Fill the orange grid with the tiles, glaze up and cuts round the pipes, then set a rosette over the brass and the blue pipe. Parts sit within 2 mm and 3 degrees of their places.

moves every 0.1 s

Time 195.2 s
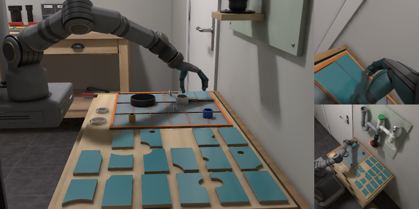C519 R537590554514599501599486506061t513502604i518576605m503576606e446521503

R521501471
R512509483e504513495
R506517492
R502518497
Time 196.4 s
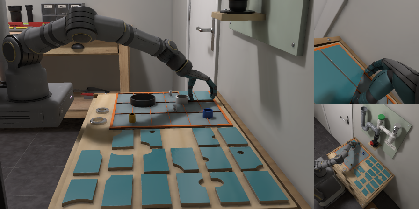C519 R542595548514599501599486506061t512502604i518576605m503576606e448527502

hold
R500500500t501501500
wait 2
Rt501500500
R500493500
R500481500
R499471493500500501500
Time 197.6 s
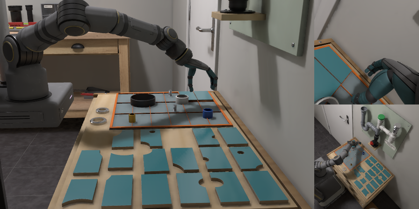C519 R541584540512599501599488506061t513503605i518576605m503576606e443521497

R488495433500500505500
R487498431500500505500
R487500431500500505500
R488500435499500505500
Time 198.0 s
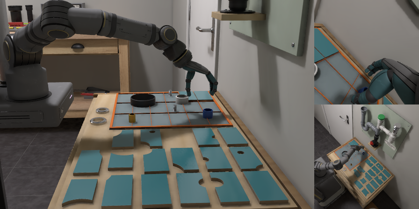C519 R537583517507600501600493506061t513503605i518576605m503576606e435522487

R489500441499500505500
R492499452499500504500
R494500464500500503500
R496500477500500502500
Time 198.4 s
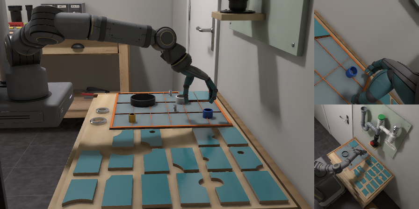C519 R534583500502600500600498506061t513503605i518576605m503576606e431525481

R498500488
hold
hold
hold
hold
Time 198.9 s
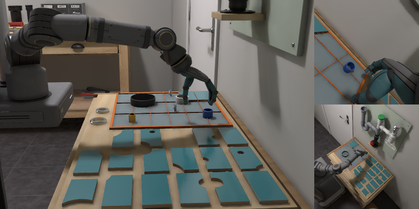C519 R533583497501600500600499506061t513503605i518576605m503576606e430526480

B500495500
B500486500
B500474500
B500464500
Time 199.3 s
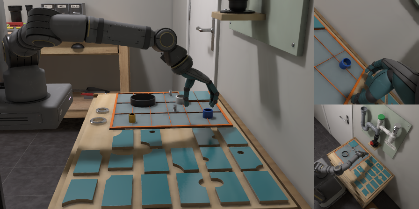C519 R534583490501600500600499506061t513503605i518576605m503576606e430526475

B500454500
B500446500
B501439500
B501434500
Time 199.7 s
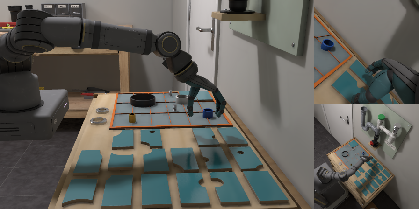C519 R535583468501600500600499506061t513503605i518576605m503576606e432526454

B500430500
B500428500
B500427500
B501428500
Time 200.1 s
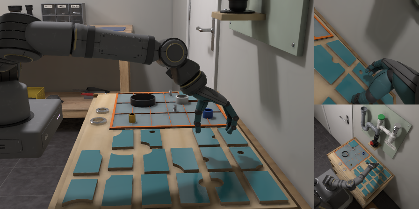C519 R537583438501600500600499506061t513503605i518576605m503576606e434526425

B500431500
B500436500
B500442500
B501449500
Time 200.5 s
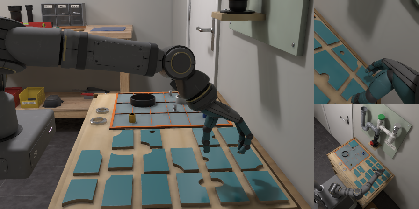C519 R539583413501600500600499506061t513503605i518576605m503576606e436526399

B501458500
B500467500
B500478500
B500489500
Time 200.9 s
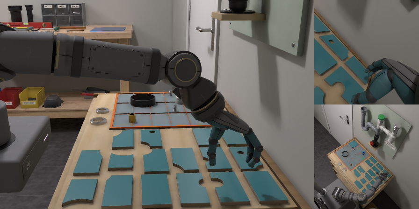C519 R540583400501600500600499506061t513503605i518576605m503576606e437526385

hold
hold
hold
hold
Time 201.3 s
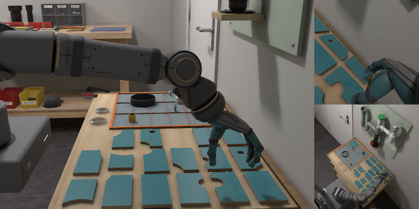C519 R540583401501600500600499506061t513503605i518576605m503576606e437526384

R500509499
R499519499
R499527499
R499528498
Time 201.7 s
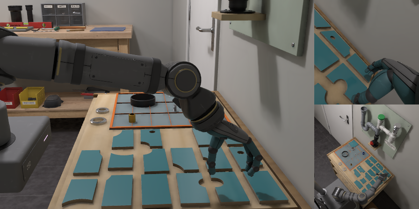C519 R540589400501600500600499506061t513503605i518576605m503576606e437528384

R500520499
hold
R500503500
hold
